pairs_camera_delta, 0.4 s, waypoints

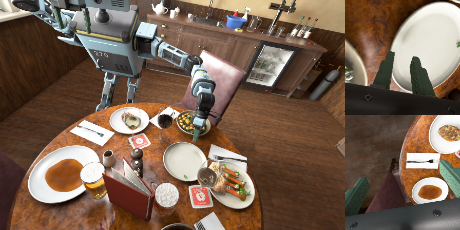R -419 -374 703, -15 74 66, 98 20 0, 110. L 121 123 852, -19 94 30, -34 22 -91, 26. Camera 705, 15 -74 -66

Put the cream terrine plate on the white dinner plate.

R: position x=+0 y=+0 z=+0 rotation rx=-0.1 ry=+0.0 rz=-0.1 | L: position x=+1 y=+4 z=+2 rotation rx=+6.5 ry=+1.5 rz=+6.5
